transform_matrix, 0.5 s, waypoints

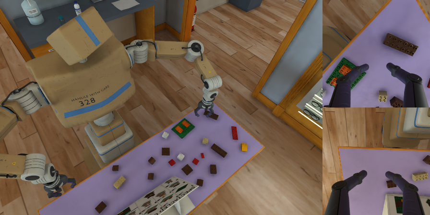R 312 -339 862, 0 0 -100, 0 100 0, 43, tips 0 -30 146, 0 30 147. L 348 529 781, 0 -1 -100, 65 76 -1, 41, tips 0 33 146, 0 -25 146. Base. Camera 771 -146 1861, -47 37 -80, 60 80 2
right matrix: -1.000 0.000 0.000 0.312 0.000 1.000 0.002 -0.339 0.000 0.002 -1.000 0.862; gripper: 0.043; thumb: 0.000 -0.030 0.146; index: 0.000 0.030 0.147
left matrix: -0.761 0.649 -0.002 0.348 0.649 0.761 -0.006 0.529 -0.002 -0.005 -1.000 0.781; gripper: 0.041; thumb: 0.000 0.033 0.146; index: 0.000 -0.025 0.146
base: 0.000 0.000 0.000

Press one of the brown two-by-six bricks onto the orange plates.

right matrix: -1.000 -0.001 0.000 0.312 -0.001 1.000 0.001 -0.339 0.000 0.001 -1.000 0.862; gripper: 0.044
left matrix: -0.974 -0.226 0.003 0.358 -0.226 0.974 0.002 0.596 -0.003 0.001 -1.000 0.781; gripper: 0.044; thumb: 0.000 0.031 0.146; index: 0.000 -0.030 0.147
